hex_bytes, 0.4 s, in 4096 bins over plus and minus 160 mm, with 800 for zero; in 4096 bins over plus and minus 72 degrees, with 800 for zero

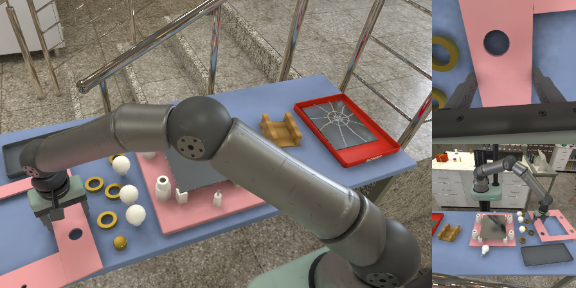R -306 743 448, 0 100 1, -87 1 -49, 76. Base. Camera 1626, 6 71 70, 100 -8 0

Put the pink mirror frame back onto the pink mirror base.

8007FC5AC800800800657800800800
